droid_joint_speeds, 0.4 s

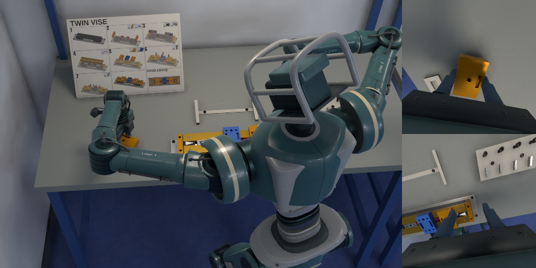R joints 107 51 -94 130 -76 90 99, 329 -169 170, -1 0 -100, -35 -94 0, 61. L joints 92 59 -106 85 -88 75 -113, 498 378 31, 0 -1 -100, 67 -75 1, 56. Torso joints 399. Base. Camera -687 597 1409, 60 -26 -75, -41 -91 -1

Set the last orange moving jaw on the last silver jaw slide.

[0.00, -0.01, 0.00, -0.01, 0.00, 0.00, 0.00, 0.45, 0.18, 0.01, 0.11, 0.73, -0.03, 0.26, -0.11, 0.59, 0.000, 0.000, 0.000, 0.000]
